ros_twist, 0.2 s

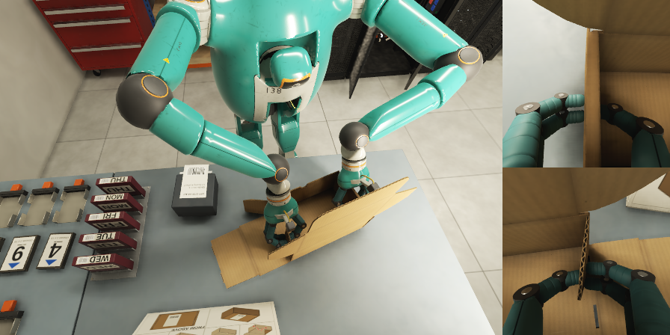R 532 -128 29, 50 3 -86, 5 -100 0, 0, tips 0 -11 130, 12 7 130, -12 3 131. L 491 96 26, 47 4 -88, 10 -100 1, 4, tips 0 13 128, 12 -8 130, -12 -8 130. Base. Camera 690 -252 717, -52 12 -85, 27 96 -3

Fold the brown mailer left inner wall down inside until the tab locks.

right_twist: {linear: {x: 0.000, y: 0.000, z: 0.000}, angular: {x: 0.00, y: 0.00, z: 0.00}}
right_gripper: {position: 0.000}
right_thumb: {thumb_x: 0.000, thumb_y: 0.000, thumb_z: 0.000}
right_index: {index_x: 0.000, index_y: 0.000, index_z: 0.000}
right_middle: {middle_x: 0.000, middle_y: 0.000, middle_z: 0.000}
left_twist: {linear: {x: 0.000, y: -0.002, z: -0.046}, angular: {x: 0.10, y: 0.04, z: 0.10}}
left_gripper: {position: 0.000}
left_thumb: {thumb_x: 0.000, thumb_y: 0.030, thumb_z: 0.020}
left_index: {index_x: 0.000, index_y: -0.016, index_z: 0.015}
left_middle: {middle_x: 0.000, middle_y: -0.020, middle_z: 0.015}
cmd_vel: {linear: {x: 0.000, y: 0.001}, angular: {z: 0.00}}
